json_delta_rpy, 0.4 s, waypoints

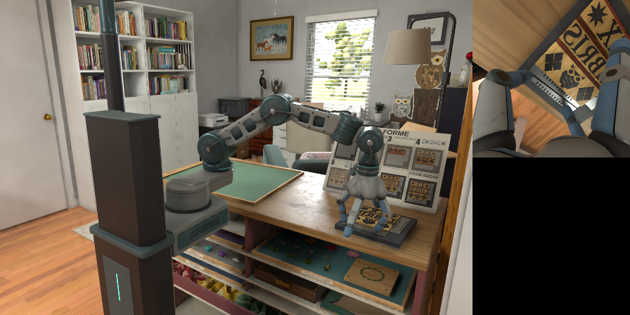R 322 -492 42, 2 0 -100, -8 -100 0, 83, tips 0 -59 158, 124 0 138, 0 43 159, -124 0 138. Base. Camera -655 -725 500, 78 57 -26, 59 -81 -1

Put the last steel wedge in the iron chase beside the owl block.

{"arm": {"position": {"x": -16.5, "y": -1.1, "z": 70.6}, "rotation": {"roll": 0.3, "pitch": 1.0, "yaw": 0.0}, "grip": 0.78, "thumb": {"thumb_x": 0.0, "thumb_y": -16.5, "thumb_z": -0.3}, "index": {"index_x": 0.3, "index_y": 0.0, "index_z": -0.3}, "middle": {"middle_x": 0.0, "middle_y": 32.6, "middle_z": -1.2}, "ring": {"ring_x": 0.2, "ring_y": 0.0, "ring_z": 0.3}}}
